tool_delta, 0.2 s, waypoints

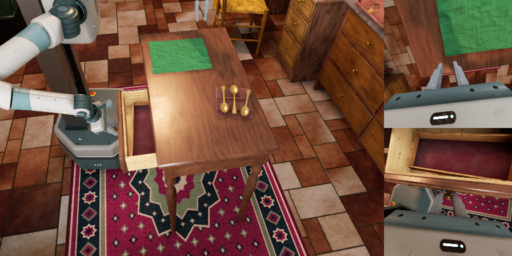R -322 1078 892, 31 90 30, 19 25 -95, 27. L 66 873 1497, 0 100 0, -98 0 -18, 33. Base. Camera 1122, 2 76 64, 100 -2 0

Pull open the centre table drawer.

R468499489499498500490 L500500500500500500500 B500500500
